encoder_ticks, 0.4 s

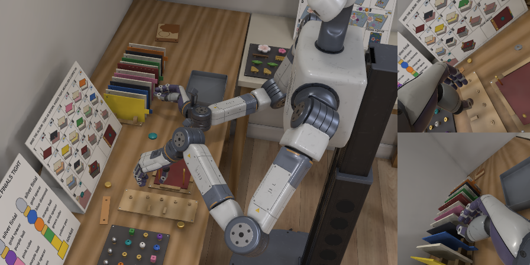R joints 12 17 -41 93 -64 -84 173, 584 -234 93, 98 -10 -14, -10 -99 2, 7, tips 16 36 123, 21 57 125, 4 59 125, -12 59 122, -28 61 109. L joints 26 45 -41 123 24 -83 51, 497 202 101, 0 0 -100, -100 0 0, 35, tips 15 -21 125, 21 -70 126, 4 -72 125, -12 -71 122, -28 -74 110. Torso joints 734. Base. Camera 230 1342 1325, 9 -75 -66, -98 -17 6
2181,2240,1581,3111,1323,1097,4011,7,16,36,123,21,57,125,4,59,125,-12,59,122,-28,61,109,2348,2560,1587,3445,2326,1102,2626,35,15,-21,125,21,-70,126,4,-72,125,-12,-71,122,-28,-74,110,734,0,0,2048

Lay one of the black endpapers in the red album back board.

2181,2240,1581,3111,1324,1096,4011,8,15,36,124,21,58,125,4,59,126,-12,59,122,-28,61,109,2343,2556,1583,3438,2316,1111,2627,30,15,-24,125,21,-69,126,4,-70,126,-12,-70,122,-27,-72,110,734,0,0,2048
